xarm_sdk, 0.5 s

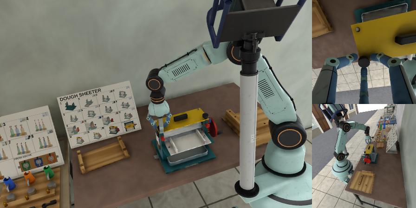R 268 423 228, 1 1 -100, -67 -75 -1, 37, tips 0 -26 147, 23 13 146, -23 13 146. Base. Camera -596 655 978, 80 -21 -57, -31 -95 -10
arm.set_servo_cartesian([267.8, 423.5, 228.2, -179.5, 0.0, -41.8])
arm.set_gripper_position(220)
arm.move_thumb(0.0, -26.4, 146.8)
arm.move_index(22.6, 13.2, 146.5)
arm.move_middle(-23.1, 13.5, 146.2)
base.move(0.0, 0.0, 0.0)

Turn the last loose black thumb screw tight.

arm.set_gripper_position(137)
arm.move_thumb(0.0, -18.0, 146.9)
arm.move_index(16.1, 8.9, 146.5)
arm.move_middle(-17.2, 10.3, 146.2)
base.move(-0.1, 0.0, 0.0)
